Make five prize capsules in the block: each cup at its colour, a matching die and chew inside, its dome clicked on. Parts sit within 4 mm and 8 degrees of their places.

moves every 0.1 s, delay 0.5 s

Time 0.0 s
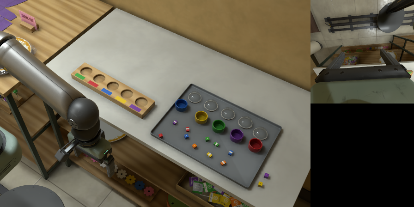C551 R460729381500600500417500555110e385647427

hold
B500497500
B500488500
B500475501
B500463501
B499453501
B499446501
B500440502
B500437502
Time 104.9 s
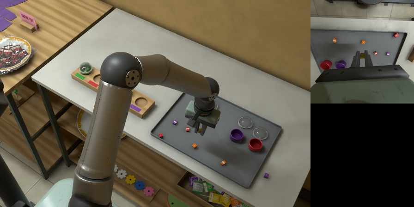C551 R542772442500600499411500546013e482659404

R459501535500502500500
R459502535500502501500
R459503535500503501500
R459504535
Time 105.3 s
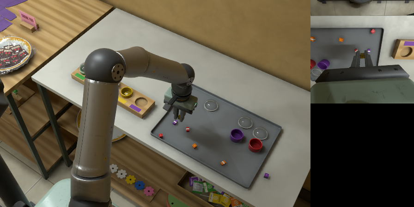C551 R521772459500600500413500549013e469659409

R458504534501502500500
R459505534501502500500e477515515
R460506534500502500500e478518516
R463507532500502500500
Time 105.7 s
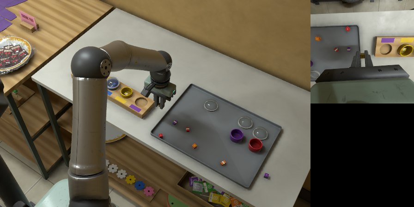C551 R503773475500600499415500552013e460663414

R468507527500502500500
R476507519501502500500
R485507512501502500500
R494504506
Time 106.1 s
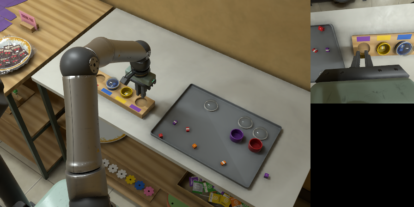C551 R485775490500600499416500555013e451670420

hold
R500500500
hold
R500501500
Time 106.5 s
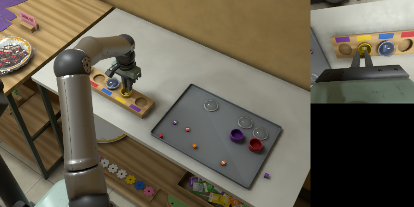C551 R474778499500600500418500558013e446675425

R501509500
R501517501
R501517501
R500513500
R499508498
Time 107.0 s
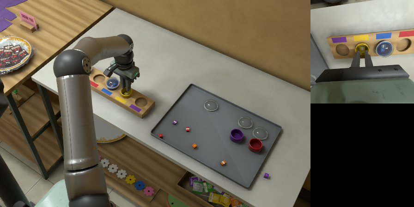C551 R474779499500600500418500558013e446676425

R498504496
R499501498
R500500502500500500510
R501500502499500500503
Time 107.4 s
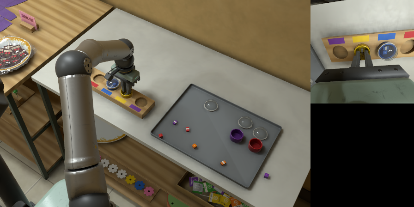C551 R474785499500600500418500558013e447679427

R501500501
hold
hold
hold
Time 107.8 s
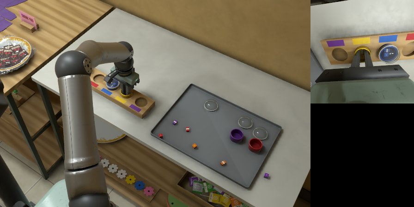C551 R473786499500600500418500558017e446679427

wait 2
R500497500
R500492500
R500487500
R502484499
R515485496500498500500
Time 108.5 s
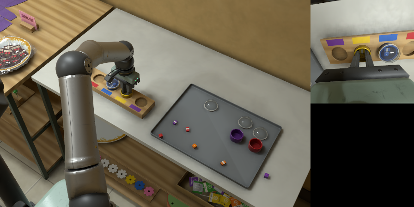C551 R474786499500600499418501558016e446679428

R530489492500497500500
R542493489500496500500e519494498
R547495487500494500500e522495498
R550497486500494500500e526496499
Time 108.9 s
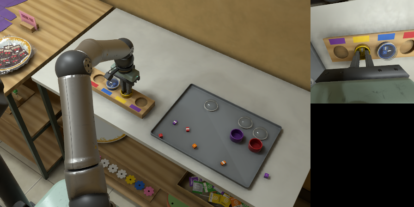C551 R474782499500600499418500558016e447678427

R551498485500494500540e528498499
R551499485500494500540e528500499
R551499486500494500540e528502499
R551499486500494500500e529503499
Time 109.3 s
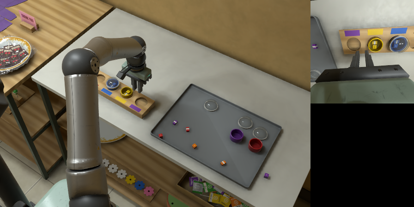C551 R490778495500600500415501552016e455674425

R551500486500494500500e529505499
R550501486500494500500
R550501486500494500500
R551501486500494500500
